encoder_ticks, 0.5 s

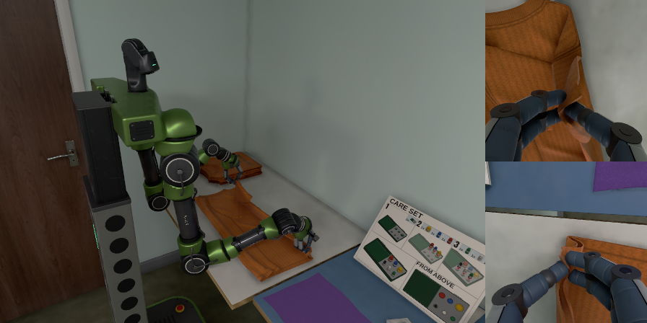R joints 21 -1 117 27 -61 149, 560 -336 65, 36 0 -93, -92 -14 -36, 0, tips 0 -6 144, 12 8 144, -12 9 144. L joints -6 -1 136 8 -81 167, 505 167 146, 26 0 -97, 91 -33 24, 0, tips 0 6 143, 12 -8 144, -12 -8 144. Torso joints 564. Base. Camera -210 -1059 919, 48 77 -42, 86 -52 3
2282,2035,3384,2351,1359,3747,0,0,-6,144,12,8,144,-12,9,144,1984,2041,3591,2140,1127,3948,0,0,6,143,12,-8,144,-12,-8,144,564,0,0,2048

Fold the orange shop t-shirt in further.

2290,2005,3374,2371,1396,3714,0,0,9,136,12,-2,139,-12,-2,139,1974,1906,3597,2134,1247,3938,0,0,-9,135,12,2,139,-12,2,140,564,0,0,2048
